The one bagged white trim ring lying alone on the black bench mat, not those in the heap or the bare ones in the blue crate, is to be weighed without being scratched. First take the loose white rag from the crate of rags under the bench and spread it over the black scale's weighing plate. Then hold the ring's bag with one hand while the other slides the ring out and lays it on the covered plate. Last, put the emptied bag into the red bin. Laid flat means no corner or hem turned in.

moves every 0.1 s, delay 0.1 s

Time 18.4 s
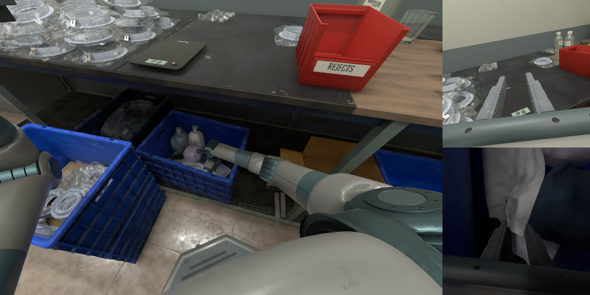C550 R485724386494600504544499590035e552629333 L444506354561509579579500439040e384582300

R504481508
R505481509
R504486507
hold
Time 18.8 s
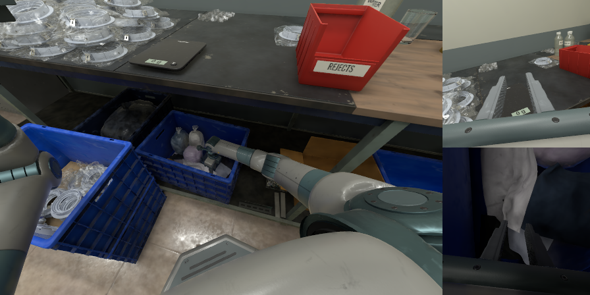C550 R487718389494600504544499590036e554627335 L444506354561509579579500439040e384582300

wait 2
R500499500
hold
R497498502500500502504
R491495505501500505500
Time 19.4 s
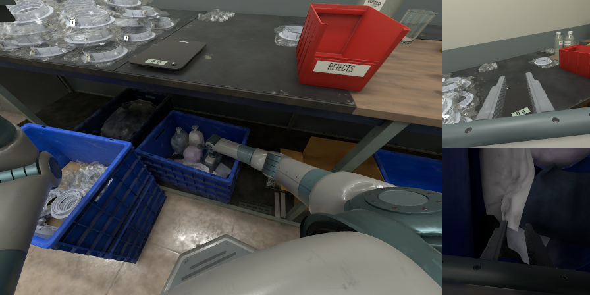C550 R487718389494600503544500590039e554626335 L444506354561509579579500439040e384582300

R483493510503499508500
R475491514506499512500
R468494518507498515500
R463498520508498517500
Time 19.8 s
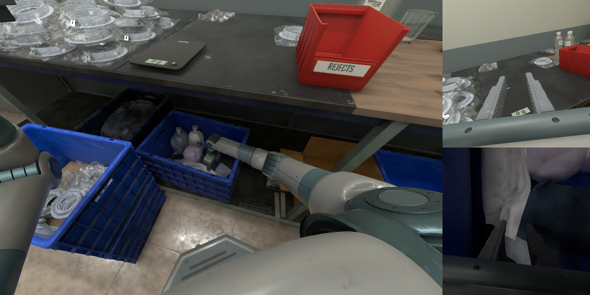C550 R480716393482598508543500590040e555627335 L444506354561509579579500439040e384582300

R461502522508498517500
R461504521508498517500
R466504519507498515500
R473503515506499512500
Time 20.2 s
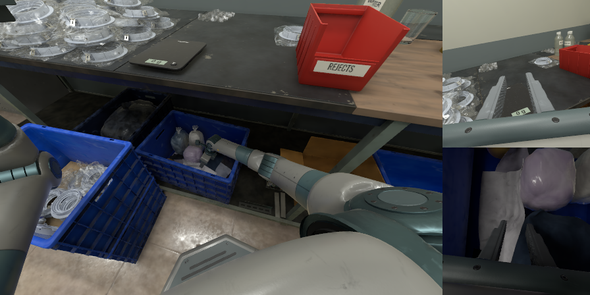C550 R467717401463592515541501591040e549628334 L444506354561509579579500439040e384582300

R482501510504499508500
R491500505503500505500
hold
hold
